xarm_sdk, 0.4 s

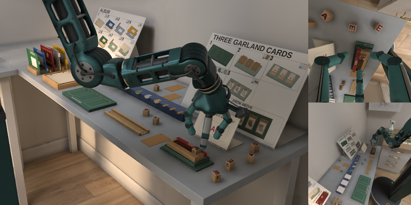R 410 -245 935, -1 17 -99, -99 15 4, 59, tips 0 -39 152, 33 19 153, -31 18 152. Base. Camera -149 -966 1406, 45 81 -38, 87 -49 0
arm.set_servo_cartesian([410.1, -245.1, 935.1, 177.8, 9.5, -99.0])
arm.set_gripper_position(338)
arm.move_thumb(0.0, -39.5, 152.5)
arm.move_index(32.6, 18.8, 152.6)
arm.move_middle(-31.2, 18.0, 152.4)
base.move(0.0, 0.0, 0.0)

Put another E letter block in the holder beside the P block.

arm.set_servo_cartesian([422.2, -302.2, 939.3, 180.1, 0.3, -61.7])
arm.set_gripper_position(364)
arm.move_thumb(0.0, -40.6, 152.4)
arm.move_index(34.8, 20.0, 152.7)
arm.move_middle(-33.7, 19.5, 152.8)
